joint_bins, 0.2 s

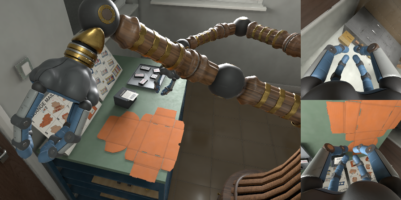R joints 52 87 -94 98 86 -59 1, 802 -210 1009, 33 33 -89, 63 62 46, 27, tips 0 -25 179, 22 0 179, 0 22 179, -22 0 179. L joints -13 98 50 53 -99 -82 35, 884 550 1462, 22 76 -61, -9 -60 -79, 27, tips 0 25 179, 22 0 179, 0 -22 179, -22 0 179. Torso joints 338. Base. Camera 616 713 1783, 20 -72 -67, -97 -25 -2

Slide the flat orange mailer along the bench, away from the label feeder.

128 128 128 129 127 128 129 26 128 129 128 127 128 128 128 128 128 128 128 128 129 121 114 122 121 139 141 26 128 126 128 128 128 129 128 128 129 128 128 129 128 128 128 128
